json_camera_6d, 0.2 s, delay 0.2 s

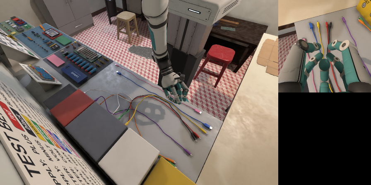R 207 40 681, 40 90 14, -76 25 60, 25, tips 0 -29 147, 26 -9 146, 7 10 147, 12 -17 93, -11 -4 147. Base. Camera 669, -3 -60 -80
{"arm": {"position": [0.207, 0.040, 0.681], "rotation": [-0.506, 0.345, -0.791, -0.762, 0.251, 0.597], "gripper": 0.025, "thumb": [0.000, -0.029, 0.147], "index": [0.026, -0.009, 0.146], "middle": [0.007, 0.010, 0.147], "ring": [0.012, -0.017, 0.093], "little": [-0.011, -0.004, 0.147]}, "base": [0.000, 0.000, 0.000]}

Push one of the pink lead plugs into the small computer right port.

{"arm": {"position": [0.256, 0.037, 0.706], "rotation": [-0.280, 0.441, -0.853, -0.791, 0.396, 0.465], "gripper": 0.025, "thumb": [0.000, -0.029, 0.147], "index": [0.027, -0.009, 0.146], "middle": [0.007, 0.009, 0.147], "ring": [0.012, -0.017, 0.093], "little": [-0.012, -0.004, 0.147]}, "base": [0.000, 0.000, 0.000]}
